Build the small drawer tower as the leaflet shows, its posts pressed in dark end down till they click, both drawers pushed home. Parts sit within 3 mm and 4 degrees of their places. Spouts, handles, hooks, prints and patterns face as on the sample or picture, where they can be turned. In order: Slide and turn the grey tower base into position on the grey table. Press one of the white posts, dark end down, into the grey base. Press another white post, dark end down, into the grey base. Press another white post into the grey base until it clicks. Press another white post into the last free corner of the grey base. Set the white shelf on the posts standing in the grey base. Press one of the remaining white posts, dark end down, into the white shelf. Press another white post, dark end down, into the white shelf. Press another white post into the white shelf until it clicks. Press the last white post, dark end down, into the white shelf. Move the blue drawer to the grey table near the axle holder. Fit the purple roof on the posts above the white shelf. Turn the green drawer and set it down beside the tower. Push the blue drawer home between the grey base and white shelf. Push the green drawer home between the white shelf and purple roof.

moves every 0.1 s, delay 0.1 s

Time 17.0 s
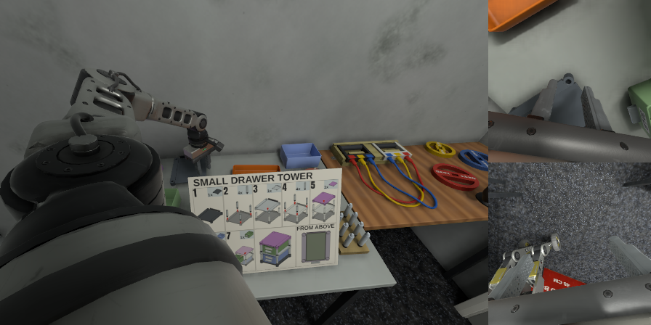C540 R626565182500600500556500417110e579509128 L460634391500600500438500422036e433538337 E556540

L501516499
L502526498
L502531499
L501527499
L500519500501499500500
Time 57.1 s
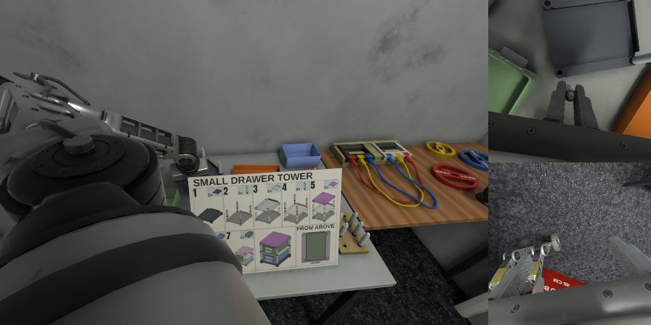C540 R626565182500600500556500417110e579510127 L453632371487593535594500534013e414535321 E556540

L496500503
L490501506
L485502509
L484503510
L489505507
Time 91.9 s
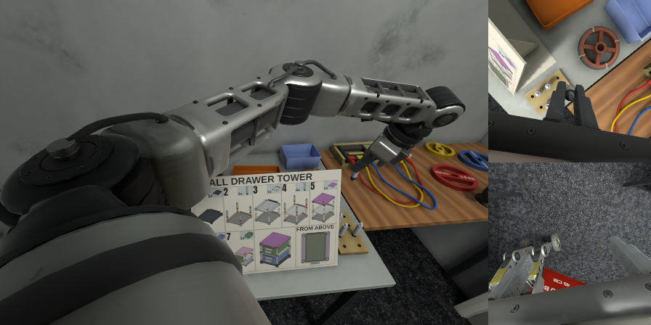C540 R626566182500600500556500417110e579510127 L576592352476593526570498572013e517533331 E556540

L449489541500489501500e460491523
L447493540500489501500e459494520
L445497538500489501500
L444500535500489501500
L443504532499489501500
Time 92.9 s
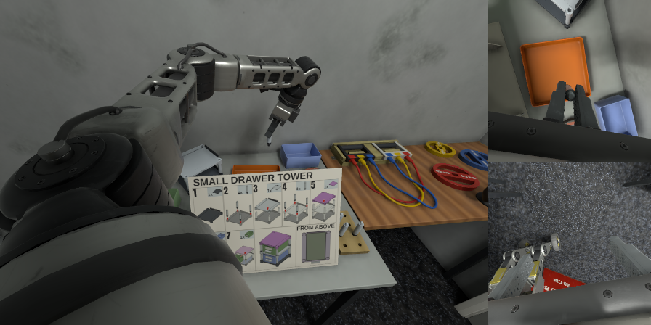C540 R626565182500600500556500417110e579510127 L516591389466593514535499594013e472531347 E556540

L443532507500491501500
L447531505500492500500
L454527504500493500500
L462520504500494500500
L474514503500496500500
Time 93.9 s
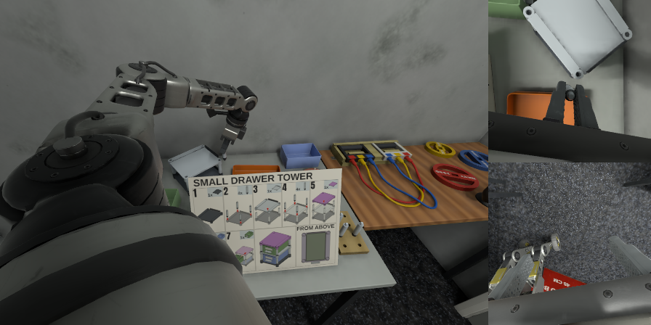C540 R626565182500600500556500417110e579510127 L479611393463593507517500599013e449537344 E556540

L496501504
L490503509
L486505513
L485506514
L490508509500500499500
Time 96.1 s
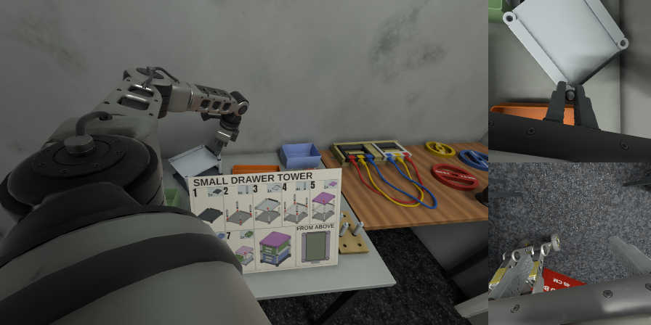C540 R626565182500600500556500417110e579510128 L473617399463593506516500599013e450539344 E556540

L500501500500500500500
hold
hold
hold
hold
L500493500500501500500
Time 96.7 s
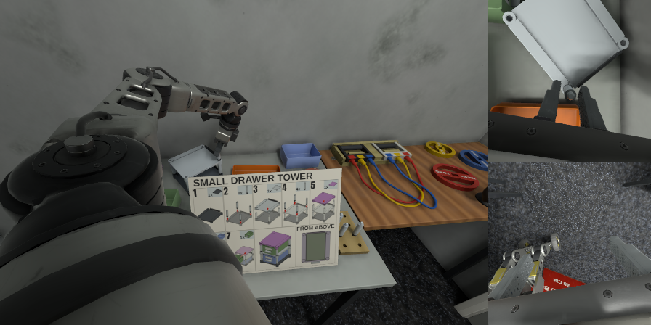C540 R626565182500600500556500417110e579510127 L473618399463593506516500599026e450540344 E556540

L501486500
L503477501500502501500
L507471502500504501500e498491500
L520471503501505501500e508491503
L534475504501505502500e522493507
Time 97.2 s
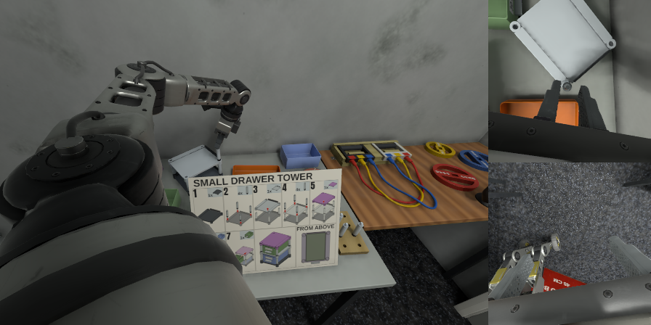C540 R626566182500600500556500417110e579510127 L475607400463593508521500598026e449538344 E556540

L548475504501505502500e536494507
L557472503501506502500e543492507
L562473498501507502500e548492505
L563477491501508503500e548492501
L563482484502508503500e546492498
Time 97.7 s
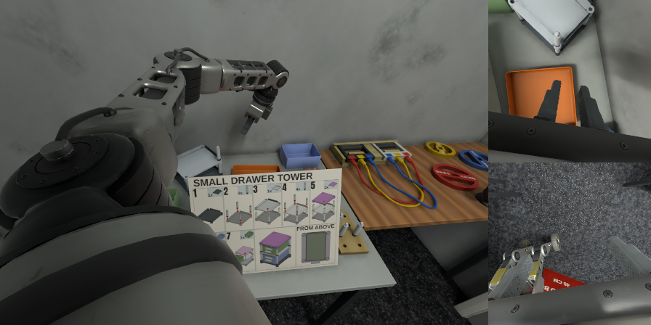C540 R626565182500600500556500417110e579510127 L503593400461591514532499595026e467533347 E556540

L562486479502508502500
L560491473501509502500
L558495467501509503500
L556499464502508503500
L554501461502508502500
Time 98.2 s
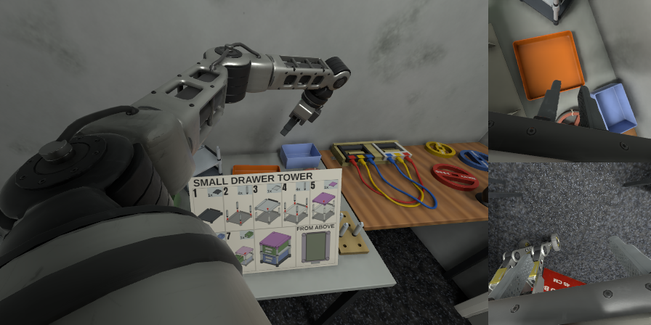C540 R626565182500600500556500417110e579510127 L536587386459588523546498589026e491530344 E556540

L552506459501509502500e540501482
L549511457501509502500e541504480
L544519455501509502500e537510479
L538527452501509502500e533513479
L530535452502509503500
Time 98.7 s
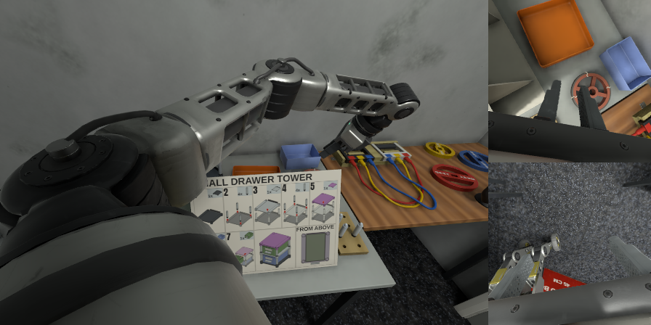C540 R626566182500600500556500417110e579510127 L562594363460586532560499580026e512533335 E556540

L524539453502509503500
L517544454501509502500
L512546455501508502500
L509542461501507502500
L508535467501506501500
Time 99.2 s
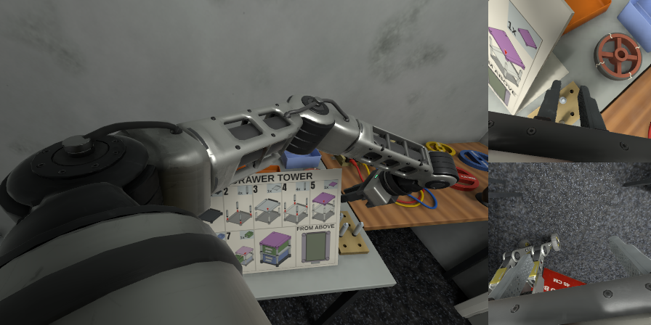C540 R626565182500600500556500417110e579510127 L573616339461583541572500569026e525545323 E556540

L506524478500504501500
L503514487
L501506495500501500500
L500502498
hold
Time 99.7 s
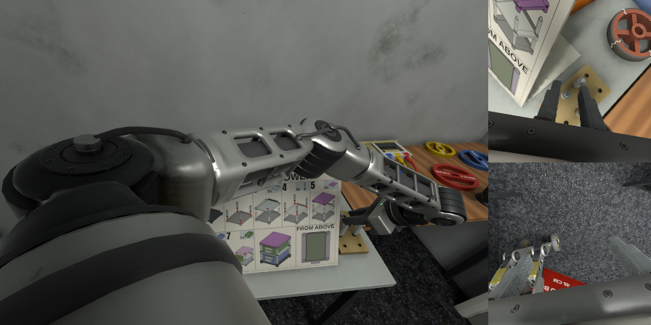C540 R626565182500600500556500417110e579510127 L575625330463582543576500565026e529552316 E556540

L500500500
L500501500
L500506500
L500512500
L500521501
L501527501e506514485
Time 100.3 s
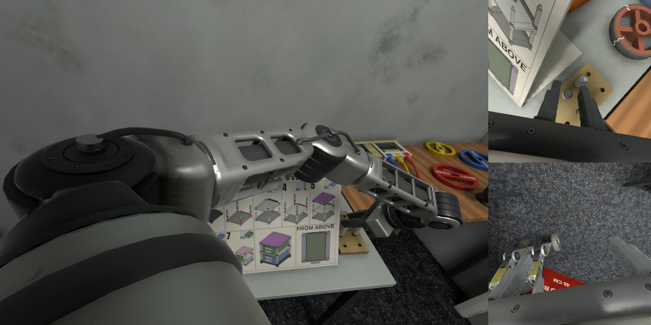C540 R626565182500600500556500417110e579510127 L575628330463582543576500565026e530554315 E556540

L500525500
L500516500
L500508501
hold
hold
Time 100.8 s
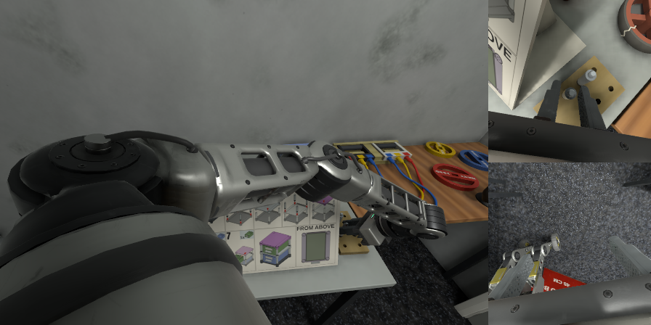C540 R626565182500600500556500417110e579510127 L575638330462582543576500565026e531559309 E556540

L500500499500500500474
hold
hold
hold
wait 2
L500493500
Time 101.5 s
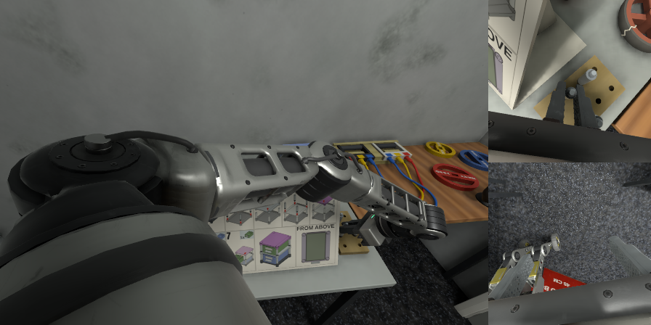C540 R626565182500600500556500417110e579510127 L575638330462582543576500565013e531560309 E556540

L501486501
L502477502500497499500
L503470502499494499500
L507459505499491497500
L509450509499487496500
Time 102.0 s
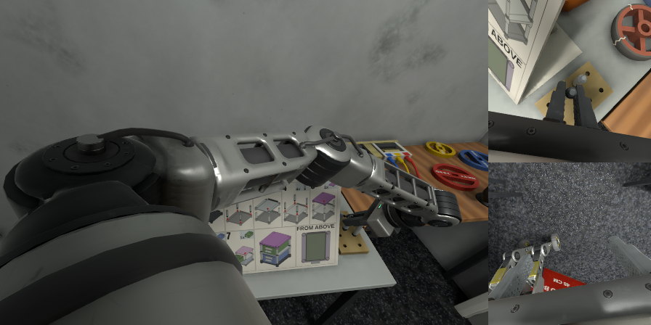C540 R626565182500600500556500417110e579510127 L576626331461583541572499569013e531554313 E556540

L508441510497485495500
L506438511494484494500e498465512
L506443515489485490500
L504453521486486486500
L494469528486487486500
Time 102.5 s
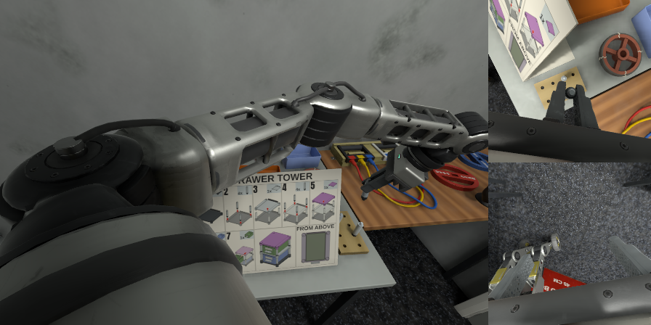C540 R626566182500600500556500417110e579510128 L580596338465592520550501586013e529538320 E556540

L482484533487488490500
L467500537489489494500
L455511539491489497500
L447518536494490500500e454506529
L443521530497492502500
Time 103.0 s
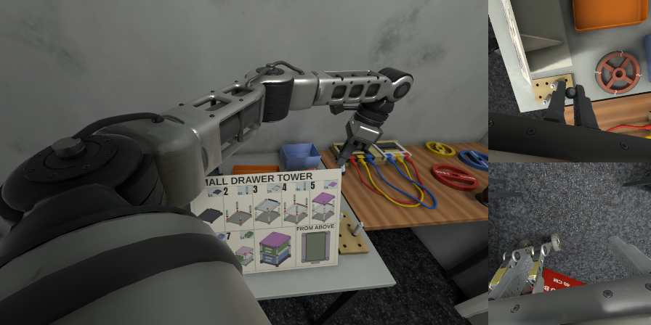C540 R626565182500600500556500417110e579510127 L564593356478597494531513594013e510536336 E556540

L440522524499493504500
L438521521500494506500
L436520517501495507500
L434518512501495508500
L433515509502496508500
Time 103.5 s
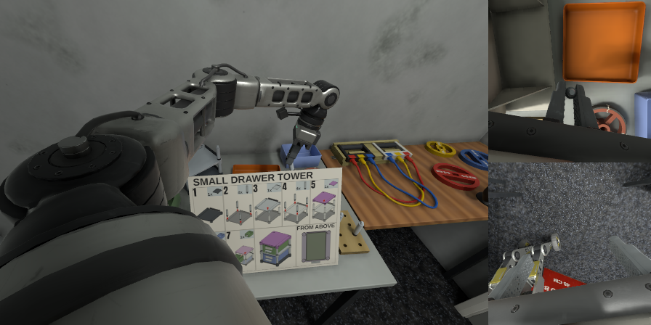C540 R626565182500600500556500417110e579509127 L531604367470595490519516597013e484539346 E556540

L432514506503497508500
L432513505504497507500e450495498
L432512504504498507500
L432509503505499506500
L431507502506501505500
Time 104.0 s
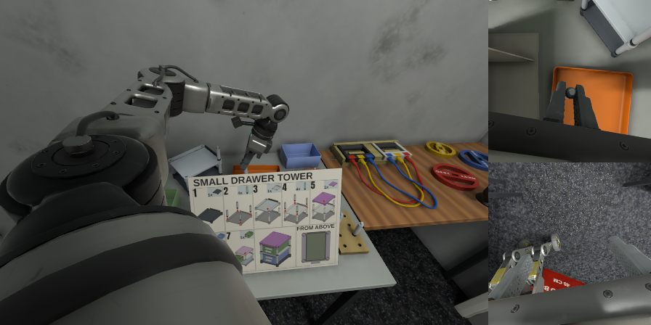C540 R626565182500600500556500417110e579510127 L495611370458591494512511599013e458539346 E556540

L431503500507502506500
L432501498506503507500
L440499498505503508500
L450497498504502508500
L465497498503502506500
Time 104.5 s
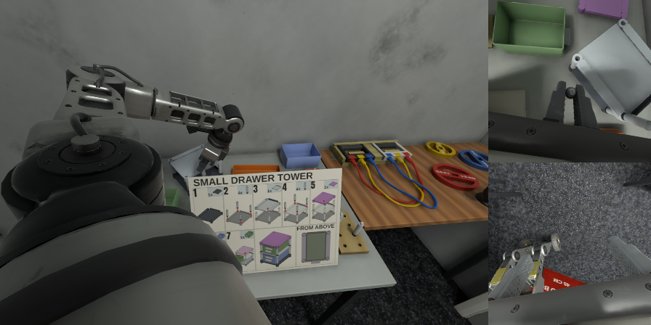C540 R626565182500600500556500417110e579510128 L460612370448585506515502599013e432537336 E556540

L479499499502501504500
L491500500
L497500500
hold
hold
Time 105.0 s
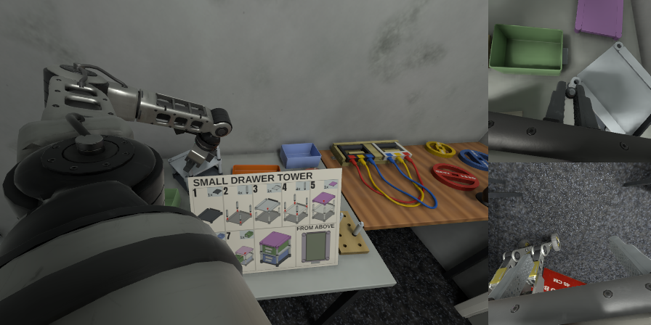C540 R626565182500600500556500417110e579510127 L452612369444582509516501599013e426535332 E556540

L496500504
L491501508
L486503512501500501500
L485504513
L489506509
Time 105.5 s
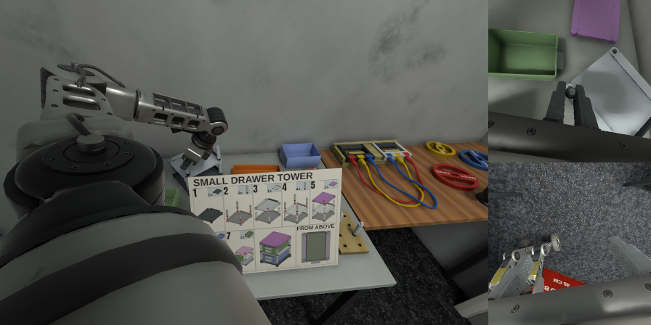C540 R626565182500600500556500417110e579510127 L447612373443582509516500599013e425535332 E556540

L495508504
L499509501
L500509501
L500509500
L500510500
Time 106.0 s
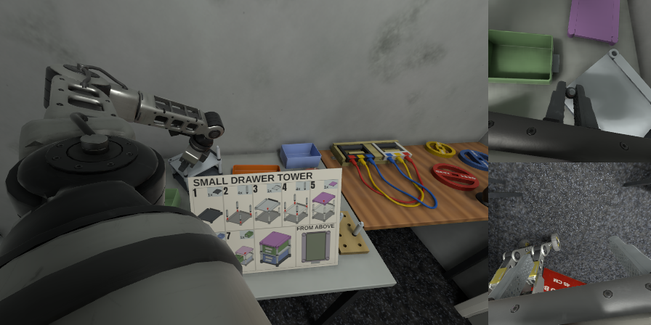C540 R626565182500600500556500417110e579510128 L445617375443582509516500599013e426535332 E556540

L500511500
L500515500
L500515500499501498500
hold
hold
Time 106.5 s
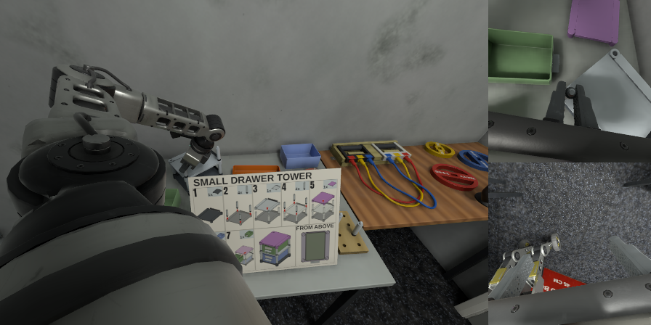C540 R626566182500600501556501417110e579510129 L445617376442581510516499599013e427536334 E556540

L500511501
L500508501
L500504501
L500501500
hold
L501501500500500500513
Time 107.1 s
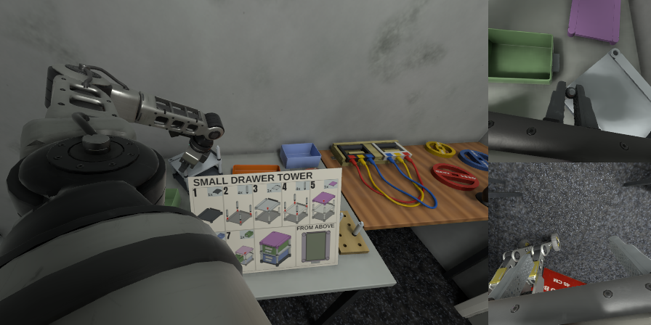C540 R626565182500600500556500417110e579510128 L445617375443582510516500599013e426535333 E556540

hold
hold
hold
L500499500
hold
hold
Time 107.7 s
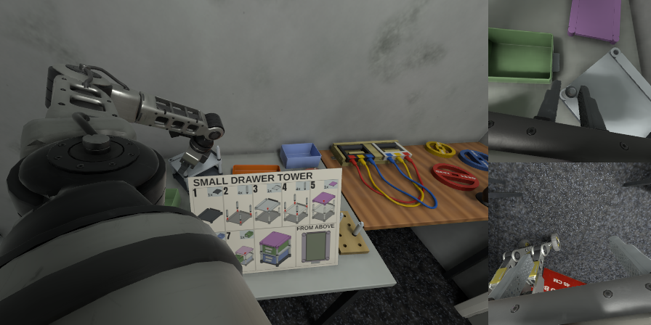C540 R626565182500600500556500417110e579510128 L445617375443582509516500599026e427535333 E556540

hold
L500494500500501499500
L500486500
L501478501500502499500
L504477502500503498500
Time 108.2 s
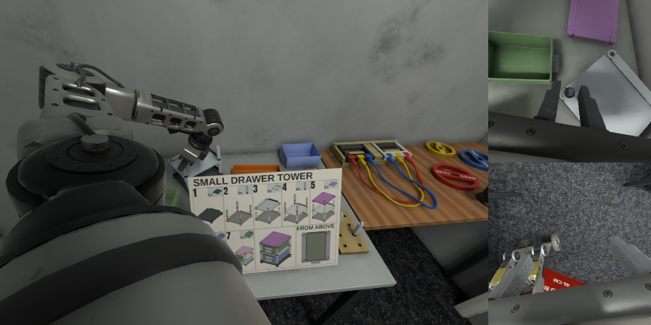C540 R626565182500600500556500417110e579510128 L445613375444582510517500598026e425535331 E556540

L512486505500503497500
L523497509500503497500
L538505515501506495500
L551507519501509493500
L562508521501512491500
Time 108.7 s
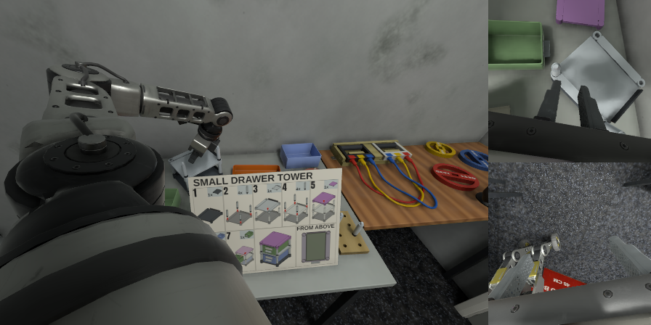C540 R626565182500600500556500417110e579510127 L458609380451586515526497597026e427535333 E556540

L568507521502514490500
L571506519502514490500e538505518
L572504516502513491500e540502516
L572503512502513491500e543504514
L572502508502513492500e541504510
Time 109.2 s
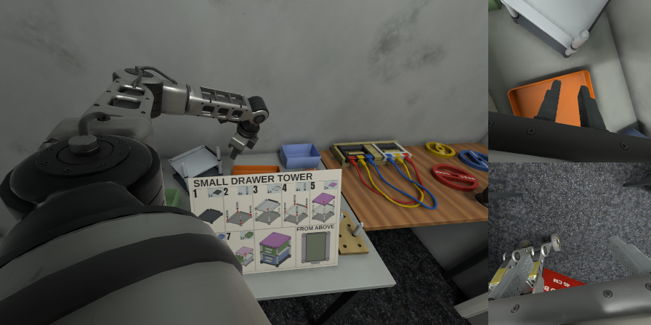C540 R626565182500600500556500417110e579509127 L495613390472592527547489588026e447539343 E556540

L572501504502512492500
L573500500502512493500
L572500494502512494500
L571500489502512495500
L569501484501511496500
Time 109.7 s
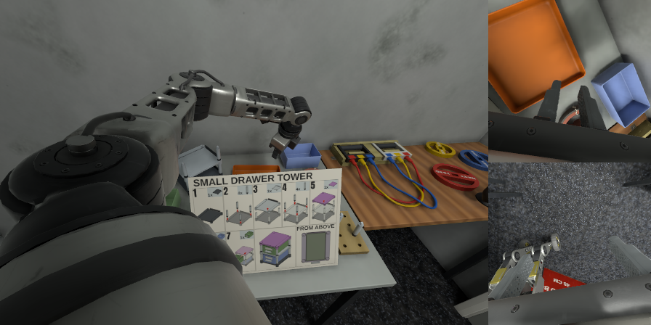C540 R626565182500600500556500417110e579510127 L533613390490593534563479574026e471542347 E556540

L567503478501510498500
L564506471500509500500e554505486
L560508465500508503500e556505480
L552511458501507506500e555506475
L542515450501505510500
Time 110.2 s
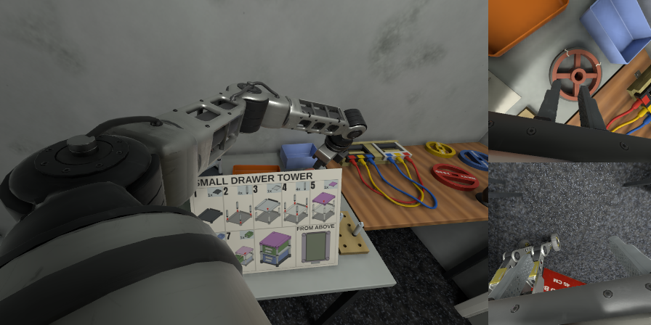C540 R626565182500600500556500417110e579509127 L568616375496593536575480562026e500545341 E556540

L528516443503502515500
L515515439505499518500
L502512443506496517500
L492509452506495514500
L488507468505496509500
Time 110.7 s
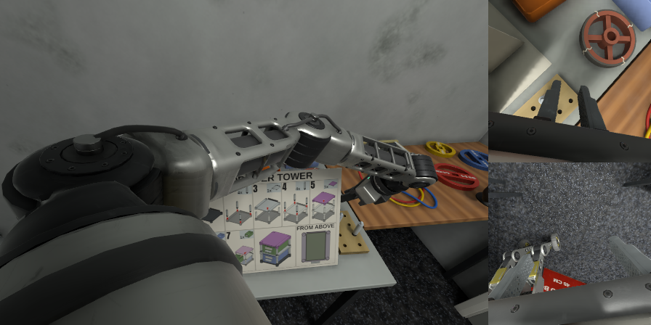C540 R626565182500600500556500417110e579509128 L577623346470586542578497562026e525552322 E556540

L490505482503497505500
L494503492
hold
hold
hold
L500506501499499500500
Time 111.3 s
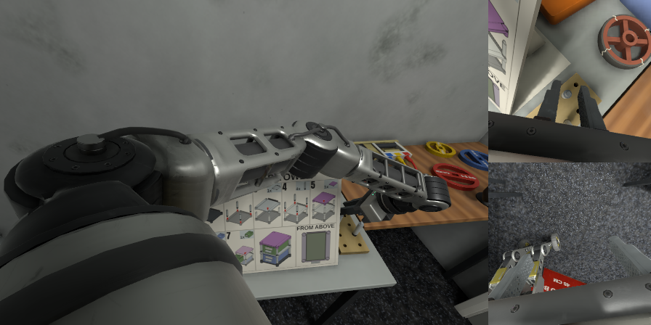C540 R626565182500600500556500417110e579510128 L574625339463582544576500565026e527554318 E556540

L501513502
L501522501
L501526500
L500523500
L500516500
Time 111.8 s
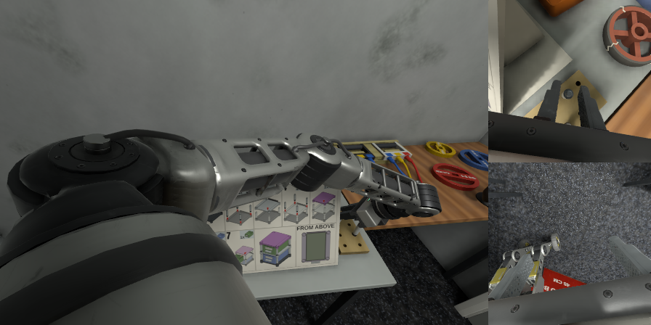C540 R626565182500600500556500417110e579510127 L574633339462582543575500566026e529559313 E556540

L500508500
hold
hold
L500500500500500500474
hold
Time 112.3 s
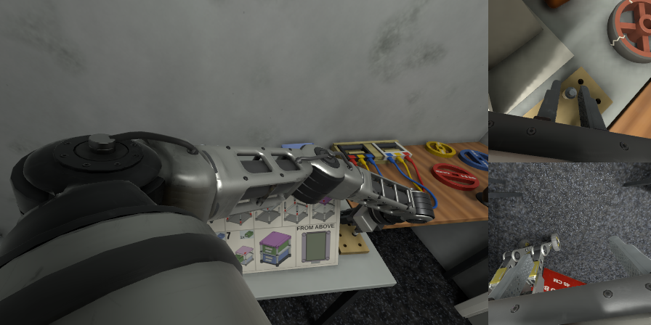C540 R626565182500600500556500417110e579510128 L574637339462582543575500566025e530562310 E556540

hold
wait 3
L501494500
L501487500
L503477502500501499500e498483514
L504470503
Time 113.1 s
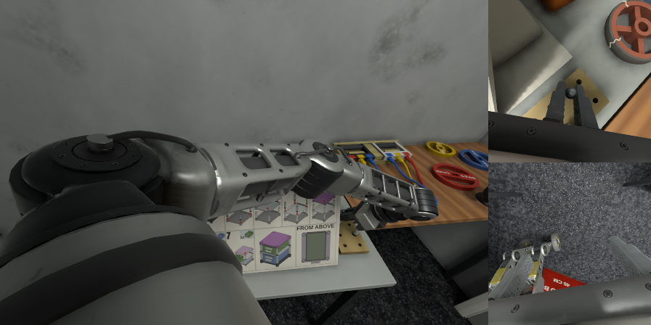C540 R626565182500600500556500417110e579510128 L575634339463582543576500565013e529560312 E556540

L505464506499502498500
L504460509498503498500
L503451514498504497500
L501444516498505498500
L491442521498506498500e478465528
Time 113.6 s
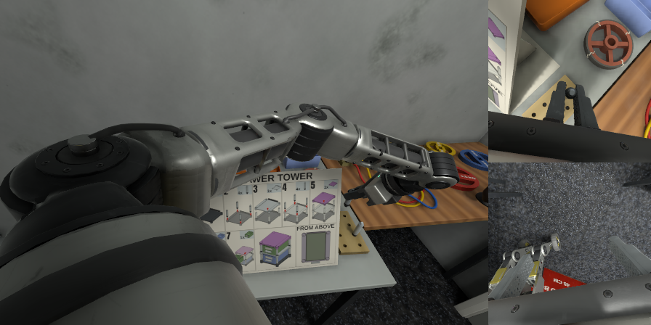C540 R626565182500600500556500417110e579510127 L577611344469585543579498561013e525548322 E556540

Re500500500 L480446526498506498500e468465531
L468455531498506498500
L459465534498505499500
L452475536499505500500
L448483537499505500500
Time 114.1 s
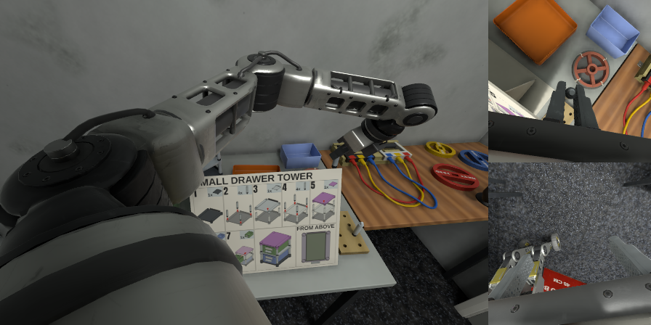C540 R626565182500600500556500417110e579510127 L562587359477587543585497552013e506532338 E556540

L446491537499504500500
L445497537500503501500e443497512
L444503536501503501500e444498507
L444507535501503501500
L444510535501503501500
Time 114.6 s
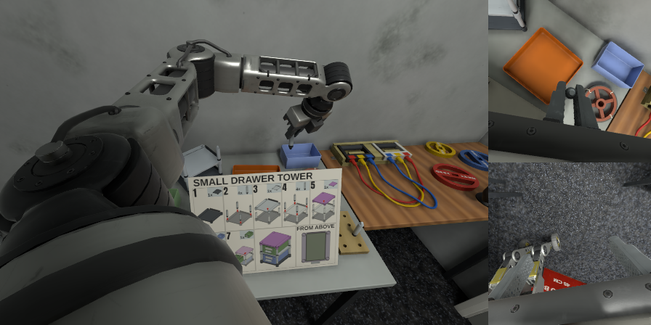C540 R626565182500600500556500417110e579510127 L532584379480587545589498545013e475530347 E556540

L444513535501503502500
L444516533502502502500
L445518532502502502500
L445521532
L445523531502501502500
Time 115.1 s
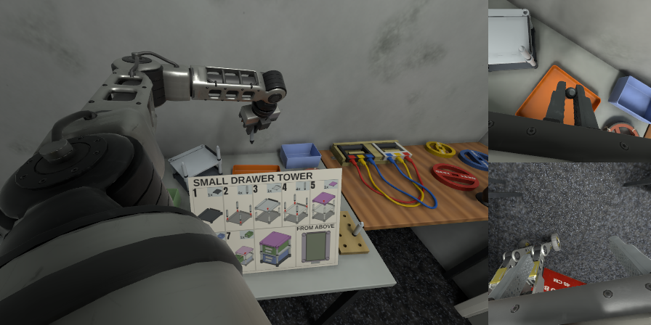C540 R626565182500600500556500417110e579510127 L502592396479585548591499541013e450534344 E556540

L445524529502501502500
L445524528502502502500
L444523527502502501500
L444522523502502501500
L450519518502503501500
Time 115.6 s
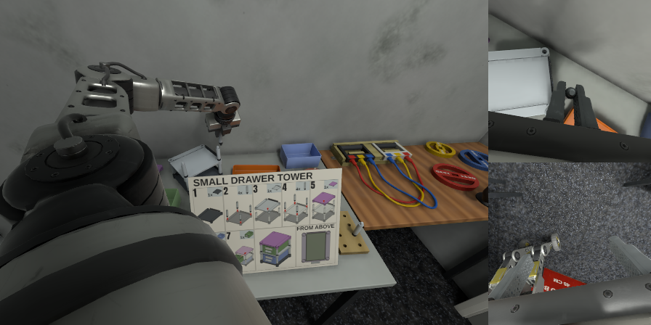C540 R626565182500600500556500417110e579510127 L472605412478583551592501539013e435536338 E556540

L459516512502503500500
L472511507501502500500
L483507504500502500500
L492504502500501500500
hold
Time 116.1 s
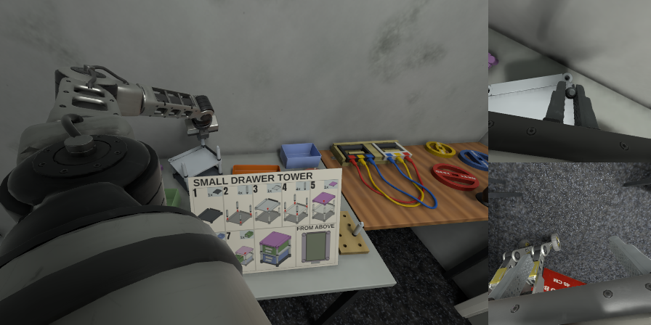C540 R626565182500600500556500417110e579510127 L455612416480582553594501534013e429536334 E556540

hold
hold
L498500506
L496500513
L494502517
L494503517
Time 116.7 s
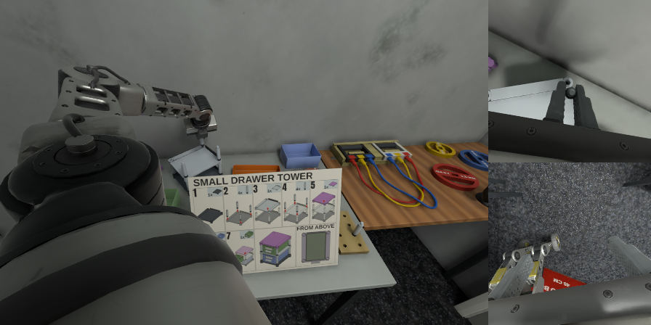C540 R626565182500600500556500417110e579510128 L454612419480582553594500535013e430537335 E556540

L496506512501500500500
L498509505
L499510500
L500510500
L500511500
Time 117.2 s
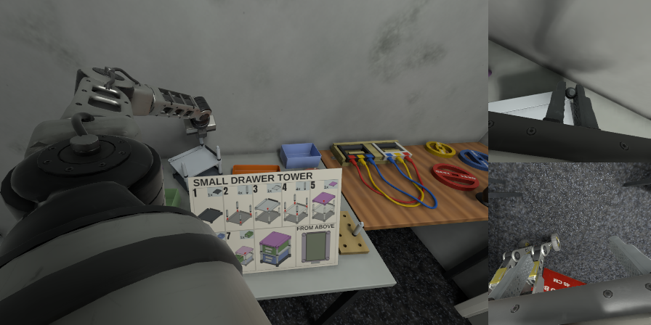C540 R626565182500600500556500417110e579510127 L452616424480582554594500535013e434538337 E556540

L501512500
L500517499
L500520500
L500521500
hold
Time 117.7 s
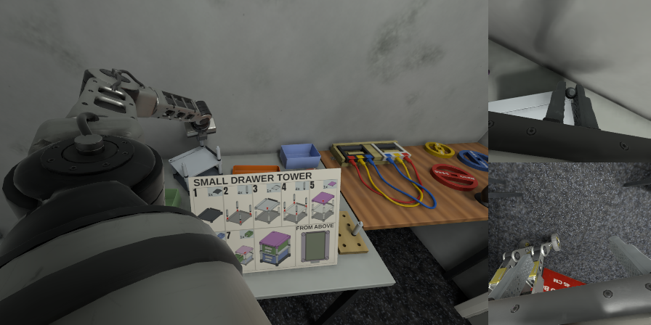C540 R626566182500600501556501417110e579510129 L452617425480581555594500535013e435539340 E556540

hold
L500516500
L500511500
L500506500
L500502500
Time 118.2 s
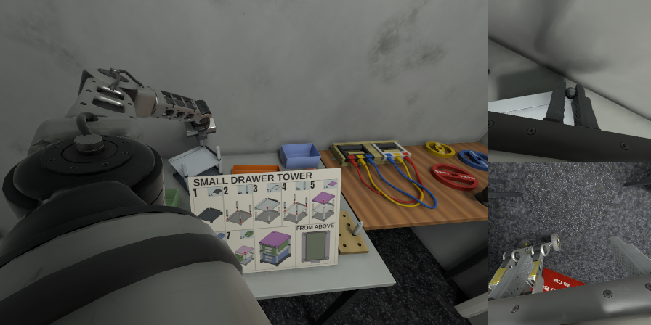C540 R626565182500600500556500417110e579510128 L452617425480581555594500535013e435538339 E556540

L500501500
L500500500499500500513
hold
L501500500
hold
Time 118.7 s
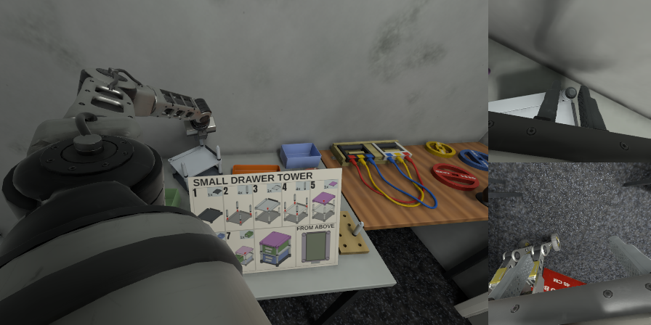C540 R626565182500600500556500417110e579510127 L452617424480582553594500535026e435538338 E556540

hold
hold
L500493500
L500486500500501500500
L501478500501501500500
L503475500501501500500
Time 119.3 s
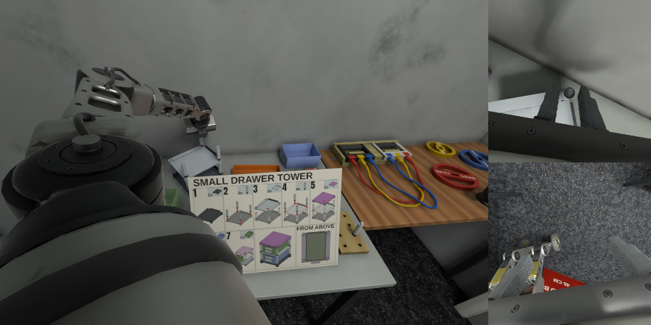C540 R626565182500600500556500417110e579510127 L453614424480582554594500534026e433538337 E556540

L512481501
L523491501501502500500
L539496501501504500500
L552496500502505501500
L564496498502506501500
